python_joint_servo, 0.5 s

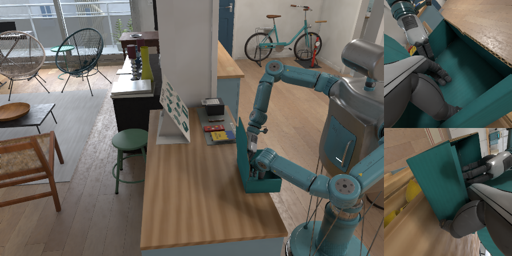R joints 109 36 -134 104 51 -13 3, 534 -127 879, 50 -9 -86, 6 100 -7, 3, tips 16 42 121, 21 61 122, 5 61 122. L joints 68 25 -67 81 85 -64 -46, 513 39 878, 6 -1 -100, 1 100 -1, 60, tips 15 -9 124, 21 -82 125, 4 -85 125. Torso joints 298. Base. Camera 876 1013 1737, -7 -86 -50, -100 9 -2
right.servo_j([1.911, 0.623, -2.330, 1.812, 0.886, -0.235, 0.046])
right.gripper.move(0.003)
right.move_thumb(0.016, 0.042, 0.121)
right.move_index(0.021, 0.061, 0.122)
right.move_middle(0.005, 0.061, 0.122)
left.servo_j([1.181, 0.430, -1.170, 1.415, 1.490, -1.124, -0.810])
left.gripper.move(0.060)
left.move_thumb(0.015, -0.009, 0.124)
left.move_index(0.021, -0.082, 0.125)
left.move_middle(0.004, -0.085, 0.125)
torso.move(0.298)
base.move(0.000, 0.000, 0.000)

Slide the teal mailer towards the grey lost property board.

right.servo_j([1.605, 0.791, -1.997, 1.915, 0.436, -0.411, 0.115])
right.gripper.move(0.000)
right.move_thumb(0.018, 0.055, 0.117)
right.move_index(0.020, 0.059, 0.123)
right.move_middle(0.004, 0.059, 0.122)
left.servo_j([1.167, 0.423, -1.187, 1.390, 1.472, -1.118, -0.824])
left.gripper.move(0.058)
left.move_thumb(0.015, -0.012, 0.124)
left.move_index(0.022, -0.084, 0.126)
torso.move(0.297)
